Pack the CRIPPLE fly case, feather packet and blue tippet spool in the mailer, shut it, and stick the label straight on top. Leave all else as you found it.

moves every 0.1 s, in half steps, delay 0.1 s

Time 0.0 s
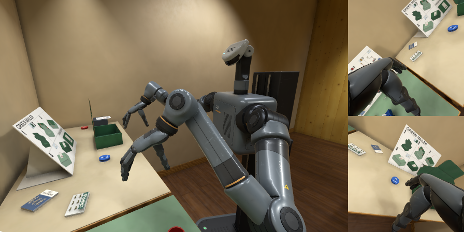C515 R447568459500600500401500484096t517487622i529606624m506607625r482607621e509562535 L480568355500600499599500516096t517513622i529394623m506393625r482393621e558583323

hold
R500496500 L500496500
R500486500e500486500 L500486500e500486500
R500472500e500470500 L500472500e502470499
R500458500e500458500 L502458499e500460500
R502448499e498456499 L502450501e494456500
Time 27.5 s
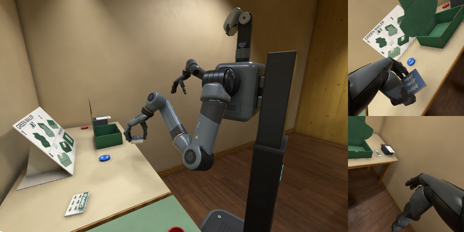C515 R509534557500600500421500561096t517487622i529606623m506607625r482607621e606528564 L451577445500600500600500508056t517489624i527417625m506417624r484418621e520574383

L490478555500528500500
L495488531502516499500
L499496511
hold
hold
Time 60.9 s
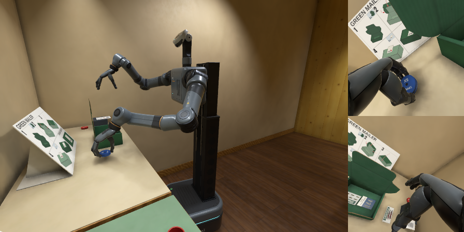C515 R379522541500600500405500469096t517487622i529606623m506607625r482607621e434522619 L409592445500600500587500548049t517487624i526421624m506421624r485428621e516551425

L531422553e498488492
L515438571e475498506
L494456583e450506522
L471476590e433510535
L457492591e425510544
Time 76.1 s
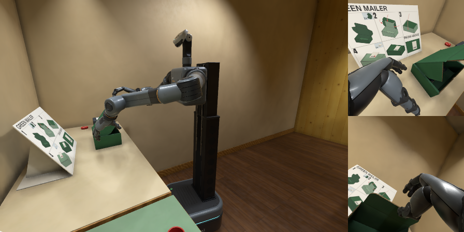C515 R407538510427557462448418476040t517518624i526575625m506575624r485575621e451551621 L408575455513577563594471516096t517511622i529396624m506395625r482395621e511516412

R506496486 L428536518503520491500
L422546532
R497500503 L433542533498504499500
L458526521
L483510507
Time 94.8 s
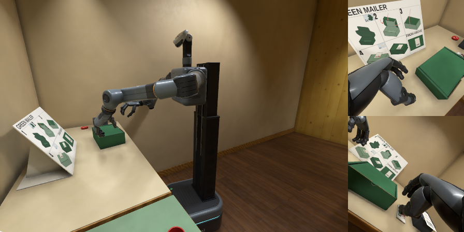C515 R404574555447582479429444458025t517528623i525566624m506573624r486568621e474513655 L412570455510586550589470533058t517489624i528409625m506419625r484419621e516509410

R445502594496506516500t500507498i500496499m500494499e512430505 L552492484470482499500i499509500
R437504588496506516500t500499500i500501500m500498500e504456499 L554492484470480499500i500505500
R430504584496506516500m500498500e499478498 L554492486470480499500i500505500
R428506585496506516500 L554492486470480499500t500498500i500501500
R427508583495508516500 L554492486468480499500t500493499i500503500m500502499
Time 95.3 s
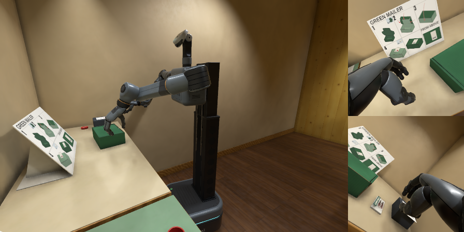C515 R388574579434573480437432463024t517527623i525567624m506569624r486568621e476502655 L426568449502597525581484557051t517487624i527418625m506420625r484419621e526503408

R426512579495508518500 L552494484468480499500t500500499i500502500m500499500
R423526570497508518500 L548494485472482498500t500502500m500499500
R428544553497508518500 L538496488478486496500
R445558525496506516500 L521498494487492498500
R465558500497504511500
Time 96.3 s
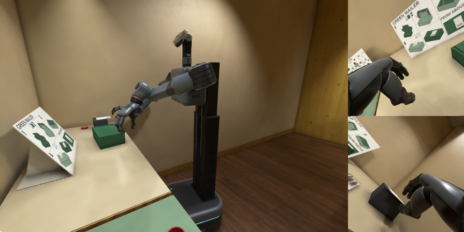C515 R365588597419557483449419471025t517526623i525568624m506568624r486568621e473528652 L438567445500600500570500571050t517486624i527420625m506420625r484419621e528502408

hold
R480508489
R462514478
R458512477
R466510483
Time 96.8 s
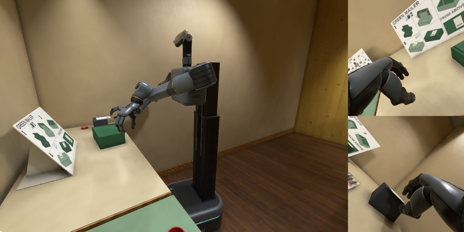C515 R360589594419557483449419471025t517526623i525568624m506568624r486568621e470533649 L438567445500600500570500571050t517486624i527420625m506420625r484419621e528502408

R471506488
R476502491
R486500494 L502500499
R495500497
hold
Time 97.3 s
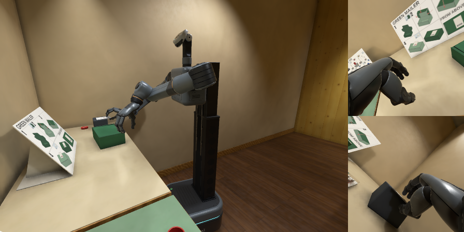C515 R354591592419557483449419470025t517526623i525568624m506568624r486568621e467536646 L438567445500600500570500571050t517486624i527420625m506420625r484419621e528502408

hold
Rt500504500i500496500m500496500r500495500
hold
Ri500496500m500495500r500495500
Rt500503500i500496500m500495500r500495500
Ri500496500m500495500r500495500
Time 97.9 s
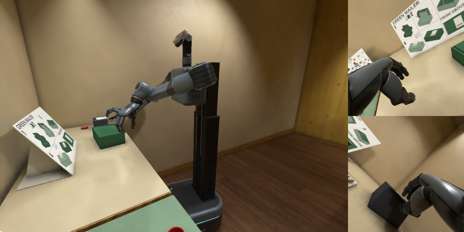C515 R354591592419557483449419470014t517531623i525562624m506562624r486561621e467536646 L438567445500600500570500571050t517486624i527420625m506420625r484419621e528502408

Rt500503500i500496500m500495500r500495500
Rt500503500i500496500m500495500r500495500
Rt500503500i500496500m500495500r500495500
Rt500503500i500501500m500495500r500494500
Rt500503501i500501500m500500499
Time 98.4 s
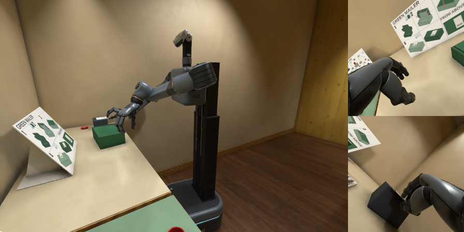C515 R354590592419557483449419471006t517534623i525559625m506556625r487554621e467536646 L438567445500600500570500571050t517486624i527420625m506420625r484419621e528502408

Rt500504501m500501500
Rt500501500m500499499
Rt501511496i499493498m500494499
Rt502523490i499486495m500491497
Rt504530485i499482492m500488495
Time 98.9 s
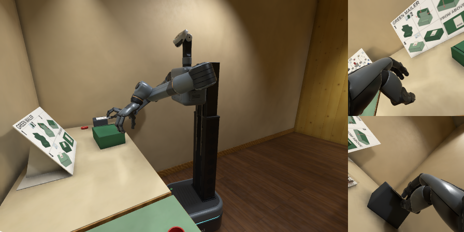C515 R354590592419556483450419471000t517541622i524557624m506556625r487551621e467536646 L438567445500600500570500571050t517486624i527420625m506420625r484419621e528502408

Rt504525487m500488494r500497498
R500496500i499483493m500487494r501493497
R501476502
R502456501t504524488
R504444501
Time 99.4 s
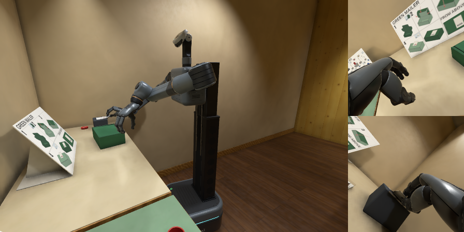C515 R353585592419557483449419470000t517544621i524555624m506554625r487548620e467532648 L438567445500600500570500571050t517486624i527420625m506420625r484419621e528502408

R502440499i499484492r500498499
R498438499
R495432497
R496422493
R506426471e500464508
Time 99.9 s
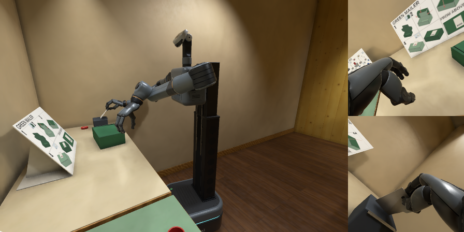C515 R353567591419557483449419470000t517544621i524555624m506554625r488546619e469522652 L438567445500600500570500571050t517486624i527420625m506420625r484419621e528502408

R525450438499500502500e501494502
R539478415497498505500e498526494
R542496404497498505500e493548485
R542506399497498505500t504522489m500488493e489558478
R545506401497498505500e487562472
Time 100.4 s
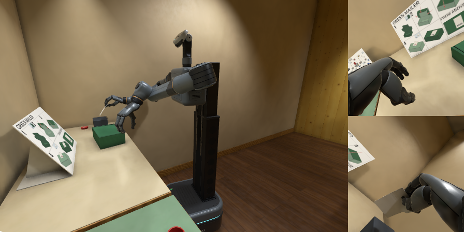C515 R362561569418554481452417471000t517544621i524555624m506554625r488546619e468529649 L438567445500600500570500571050t517486624i527420625m506420625r484419621e528502408

R549508399497498505500e488566466
R547506400497498505500e486566460
R546506398497498505500e483564453
R546508398497496503500e484562446
R546508398497496503500e484562440
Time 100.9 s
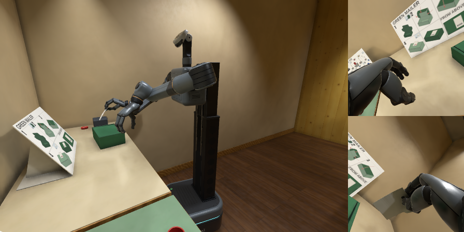C515 R374563541416550479456415472000t517544621i524555624m506554625r488546619e464546638 L438567445500600500570500571050t517486624i527420625m506420625r484419621e528502408

R545508401497498505500e485560436
R545506401497498505500e487556431
R547506400497496503500t505521490m500487493e490550426
R544506405497496503500e492544425
R540506412e493536429
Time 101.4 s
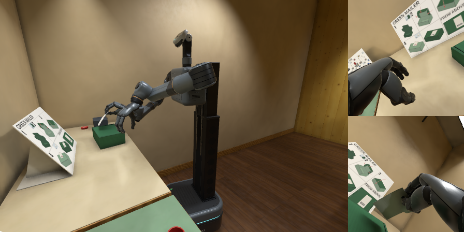C515 R385564514415546475460412474000t517544621i524555624m506554625r488546619e460561619 L438567445500600500570500571050t517486624i527420625m506420625r484419621e528502408

R529506439499498502500e494524447
R514502471e497510476
R503500495e498502494
Re500498500
hold
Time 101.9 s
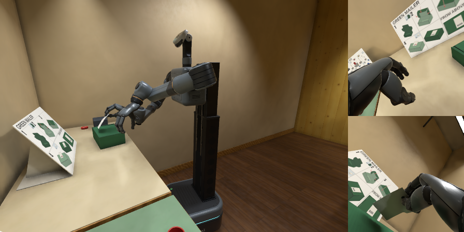C515 R389565506414545475461412474000t517544621i524555624m506554625r488546619e459564612 L438567445500600500570500571050t517486624i527420625m506420625r484419621e528502408

R498508501503498503500
R498524501511492507500
R497532503516488510500
R497534505515488508500
R502532506511490503500
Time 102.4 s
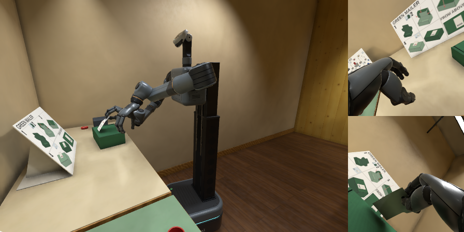C515 R388571506414543473468413463000t517544621i524555624m506554625r488546619e458561615 L438567445500600500570500571050t517486624i527420625m506420625r484419621e528502408

R508528506510494497500
R513524509506498494500
R516524510506500492500
R514524510507500489500t504520490m500487492
R512524511507500489500
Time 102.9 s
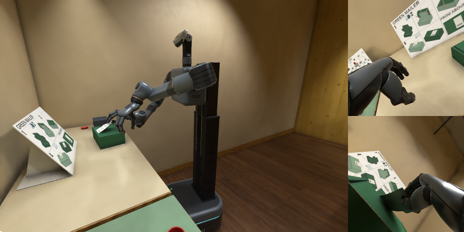C515 R391578508417549474465417456000t517544621i524555624m506554625r488546619e460561618 L438567445500600500570500571050t517486624i527420625m506420625r484419621e528502408

R511524509509500489500e505498509
R508522506514502483500e500498506
R502518501518502478500
R499514498521500473500
R498508499519500473500
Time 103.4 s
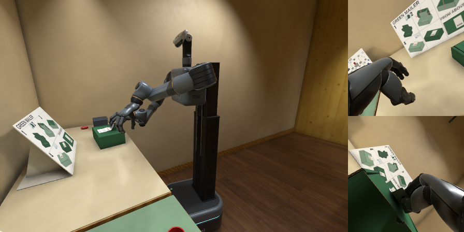C515 R393584510429568483449433445000t517544621i524556624m506554625r488546619e460561619 L438567445500600500570500571050t517486624i527420625m506420625r484419621e528503408

R498508499518500476500
R499508498514500483500
hold
hold
Rt504519491i499483492m500486492r500498499
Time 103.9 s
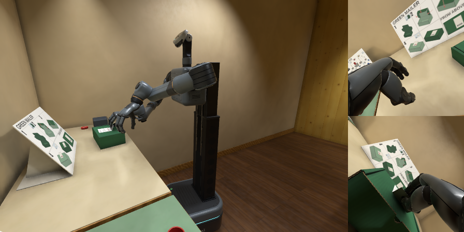C515 R393584510436576488444443441000t517544621i524556624m506553624r487547619e457559618 L438567445500600500570500571050t517486624i527420625m506420625r484419621e528503408

hold
R499504502499498498500
R496504507499492498500
R496504507500490500500
R496504507500494500500
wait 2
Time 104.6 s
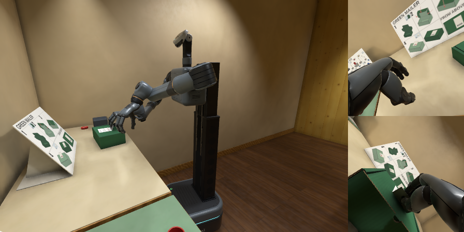C515 R393584510437576485447443437000t518544621i524556624m506553624r487546619e457557621 L438567445500600500570500571050t517486624i527420625m506420625r484419621e528503408

hold
R496504499505502490500t502510496i499491496m500493496
R491502499511502482500t500501500i500499500m500499500r500499500e470478490
R488502495515502474500t500499500i500501500m500501500r500501500
R485500492518502471500t500498500i500501500m500501500r500502500
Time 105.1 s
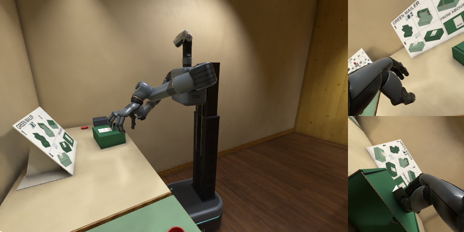C515 R392584510443582489442451435000t518544621i524557624m506554625r487547620e452554619 L439566445500600500570500571050t517486624i527420625m506420625r484419621e528502408

R486500490520502469500t500497500i500502499m500502499r500502500
R486500488520502469500t500496500i500502499m500502499r500503500
R486498488522500468500t500486502i501509500m500509499r499514501
R488498487522500470500t500476503i501515501m500517500r498518501
R488500489520502471500t500473503i501511501m500514500
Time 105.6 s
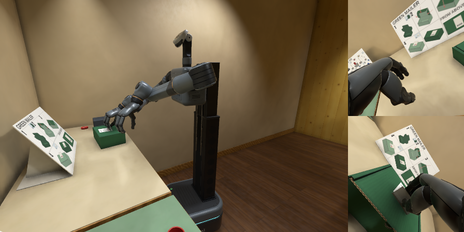C515 R389584508471595508431485429013t517536621i525567624m506565624r486560620e440546610 L438567445500600500570500571050t517486624i527420625m506420625r484419621e528503408

R488504489522502470500t500474503m500507501r499510501e465468454
R485508492522500470500t501479501r499507501
R481508491521500473500t500487500
R484502490518500476500t499495500
R491502490515500481500t499499500i500499500m500499499r500499500
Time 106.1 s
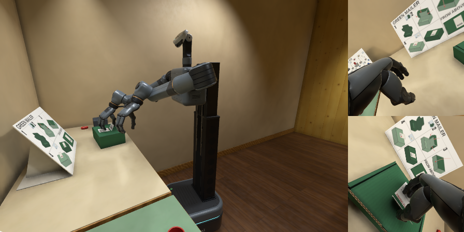C515 R386585506495597525431515429045t518509623i526570624m506572625r485572621e432538597 L438567445500600500570500571050t517486624i527420625m506420625r484419621e528503408

Rt500519498i500495499m500495498r500495500
R499504498501500498500t502534494i499489497m500492497
Rt503536492i499486496m500492498
Rt500496502i501508502m500505502r500504500
Rt500489503
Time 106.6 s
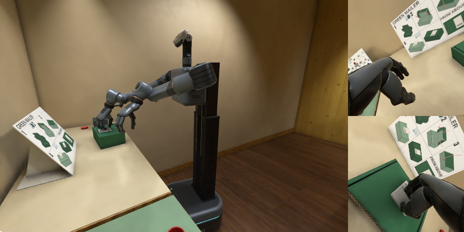C515 R386585505501595530433523430003t519541618i525557621m506564622r486567621e431538594 L438567445500600500570500571050t517486624i527420625m506420625r484419621e528503408

Rt498478503
Rt497481503
Rt496478502
R497504503t496479501
Rt496479499
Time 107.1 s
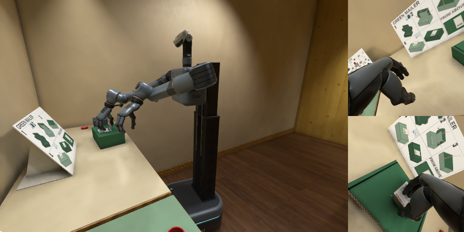C515 R386585504501596529432522430045t517508624i525568624m506572625r485572621e431538594 L438567445500600500570500571050t517486624i527420625m506420625r484419621e528503408

Rt496482498
Rt496487498
Rt497491498
Rt500502501
Rt501507502
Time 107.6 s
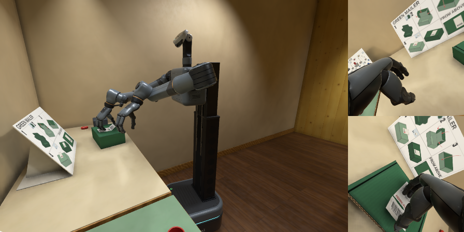C515 R386585505501596529433522430065t512489622i526569624m506572625r485572621e431537594 L438567445500600500570500571050t517486624i527420625m506420625r484419621e528503408

Rt501509502
hold
hold
R496504499498508494500
R491504497493516490500
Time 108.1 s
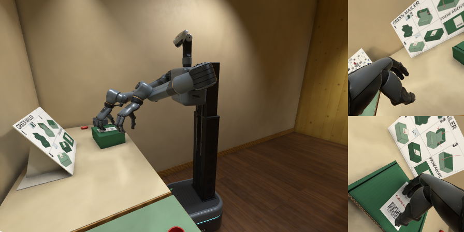C515 R386585505503596528431523431056t513498624i525568624m506572625r485572621e431538593 L438567445500600500570500571050t517486624i527420625m506420625r484419621e528503408

R485504492489522485500
R483506491486526481500
R491504497489522485500
R504504505493516490500
R519506515496508495500
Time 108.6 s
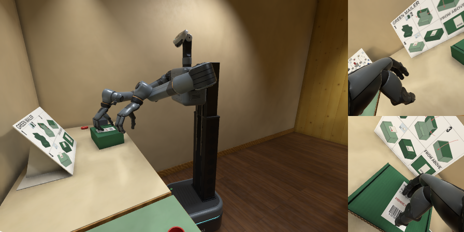C515 R384585503520597516422526443056t513498624i526570624m506572625r485572621e432539592 L438567445500600500570500571050t517486624i527420625m506420625r484419621e528503408

R532506524
R538508530
R538508530
R537508531
R537508531e511504536
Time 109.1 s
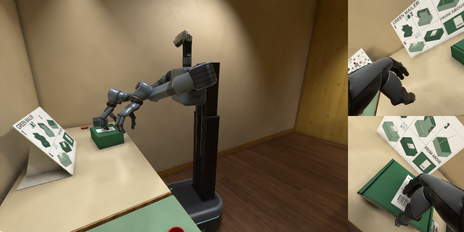C515 R393585510520597515422525443057t513498624i526571624m506572625r485572621e435542601 L438567445500600500570500571050t517486624i527420625m506420625r484419621e528503408

R538506528501500498500e511502536
R538506528e512502534
R527506521
hold
R503506503
